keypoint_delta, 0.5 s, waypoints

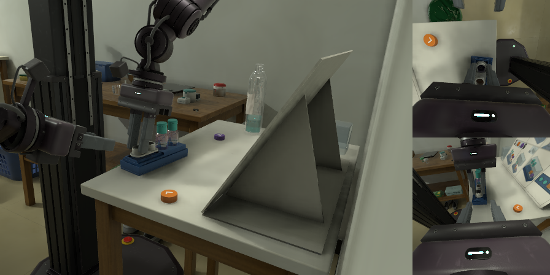R -183 196 546, 52 37 77, 83 0 -56, 42. L -131 233 639, -14 97 -20, -81 0 58, 23. Base. Camera 289, 2 31 95, 100 -5 0

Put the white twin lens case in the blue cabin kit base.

R500500499 L500509499517501487480501514 B500500500
